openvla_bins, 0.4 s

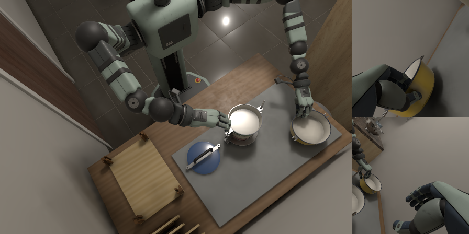R 134 23 725, 53 38 76, 84 -12 -52, 40, tips 13 13 104, 17 66 105, 3 66 105, -10 66 103. L 528 -13 976, 17 75 64, -3 -65 76, 1, tips 15 -34 103, 19 -45 105, 2 -51 107, -11 -40 103. Base. Camera 1031, -14 -39 -91

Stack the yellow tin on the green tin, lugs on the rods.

128 128 128 128 128 128 127 128 128 128 128 128 128 128 128 128 128 128 128 86 102 78 125 130 128 0 128 128 128 128 128 128 128 128 128 128 128 128 128 128 128
